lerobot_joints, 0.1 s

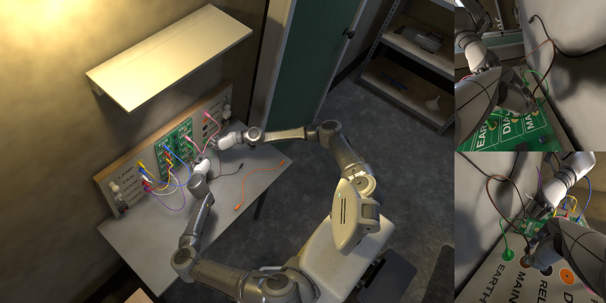R joints 50 52 -70 81 -39 0 39, 786 -179 124, 89 -1 -46, 1 100 0, 0, tips 17 39 134, 22 60 136, 7 49 67, -11 47 60. L joints 52 25 -71 77 6 -16 -13, 777 -51 72, 86 -8 -50, 9 100 -1, 0, tips 17 -39 136, 18 -62 137, 7 -49 67, -11 -47 60. Torso joints 808. Base. Camera 113 529 1492, 35 -43 -83, -72 -69 6
{"right_j1.pos": 50.2, "right_j2.pos": 52.2, "right_j3.pos": -70.4, "right_j4.pos": 80.5, "right_j5.pos": -39.1, "right_j6.pos": 0.3, "right_j7.pos": 38.5, "right_grip.pos": 0, "right_thumb_x.pos": 16.6, "right_thumb_y.pos": 38.8, "right_thumb_z.pos": 133.9, "right_index_x.pos": 21.7, "right_index_y.pos": 60.0, "right_index_z.pos": 136.0, "right_middle_x.pos": 7.0, "right_middle_y.pos": 48.7, "right_middle_z.pos": 67.4, "right_ring_x.pos": -10.8, "right_ring_y.pos": 47.0, "right_ring_z.pos": 60.2, "left_j1.pos": 52.0, "left_j2.pos": 25.4, "left_j3.pos": -71.4, "left_j4.pos": 76.6, "left_j5.pos": 5.7, "left_j6.pos": -16.4, "left_j7.pos": -12.8, "left_grip.pos": 0, "left_thumb_x.pos": 16.5, "left_thumb_y.pos": -39.3, "left_thumb_z.pos": 135.8, "left_index_x.pos": 18.0, "left_index_y.pos": -61.9, "left_index_z.pos": 136.6, "left_middle_x.pos": 7.2, "left_middle_y.pos": -48.7, "left_middle_z.pos": 67.1, "left_ring_x.pos": -10.8, "left_ring_y.pos": -46.6, "left_ring_z.pos": 60.4, "t1.pos": 808.3, "forward.pos": 0.0, "left.pos": 0.0, "turn_left.pos": 0.0}

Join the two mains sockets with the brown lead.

{"right_j1.pos": 50.5, "right_j2.pos": 51.6, "right_j3.pos": -69.9, "right_j4.pos": 78.6, "right_j5.pos": -38.1, "right_j6.pos": 3.4, "right_j7.pos": 38.4, "right_grip.pos": 0, "right_thumb_x.pos": 18.6, "right_thumb_y.pos": 57.6, "right_thumb_z.pos": 126.7, "right_index_x.pos": 21.2, "right_index_y.pos": 39.5, "right_index_z.pos": 127.7, "right_middle_x.pos": 7.0, "right_middle_y.pos": 48.8, "right_middle_z.pos": 67.4, "right_ring_x.pos": -10.8, "right_ring_y.pos": 47.1, "right_ring_z.pos": 60.2, "left_j1.pos": 53.0, "left_j2.pos": 25.4, "left_j3.pos": -72.4, "left_j4.pos": 75.4, "left_j5.pos": 6.7, "left_j6.pos": -15.4, "left_j7.pos": -13.1, "left_grip.pos": 0, "left_thumb_x.pos": 18.6, "left_thumb_y.pos": -53.7, "left_thumb_z.pos": 131.5, "left_index_x.pos": 19.6, "left_index_y.pos": -49.2, "left_index_z.pos": 132.4, "left_middle_x.pos": 7.2, "left_middle_y.pos": -48.7, "left_middle_z.pos": 67.1, "left_ring_x.pos": -10.8, "left_ring_y.pos": -46.7, "left_ring_z.pos": 60.4, "t1.pos": 808.4, "forward.pos": 0.0, "left.pos": 0.0, "turn_left.pos": 0.0}
